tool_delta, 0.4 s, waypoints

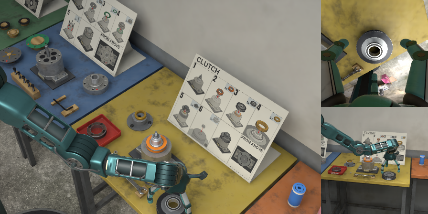R 43 1288 817, -1 100 1, -42 1 -91, 134, tips 0 -76 152, 65 38 152, -65 37 152. Camera 2177, 0 72 69, 100 0 0

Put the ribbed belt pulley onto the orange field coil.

R500499507500501500501t500500500i500500500m500500500
